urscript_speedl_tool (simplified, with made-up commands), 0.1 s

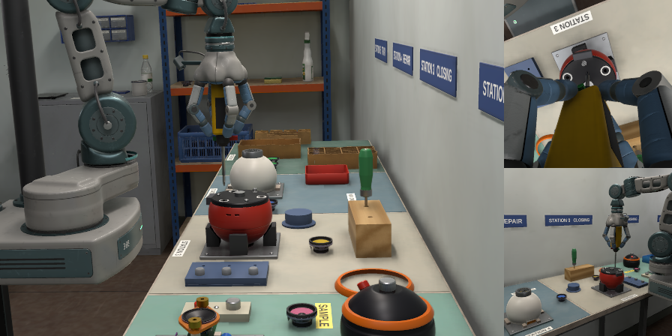R -69 209 1435, -1 100 1, 93 1 36, 38, tips 0 -29 156, 28 0 156, 0 29 156, -29 0 157. Base. Camera 467, -1 20 98, 100 4 0

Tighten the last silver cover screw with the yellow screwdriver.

speedl(in_tool([-0.010, 0.158, -0.009, 0.02, -0.05, 0.07]), a=5)
rq_move(218)
set_thumb([0.000, 0.000, 0.000])
set_index([0.000, 0.000, 0.000])
set_middle([0.000, 0.000, 0.000])
set_ring([0.000, 0.000, 0.000])
set_base([0.000, 0.000, 0.00])
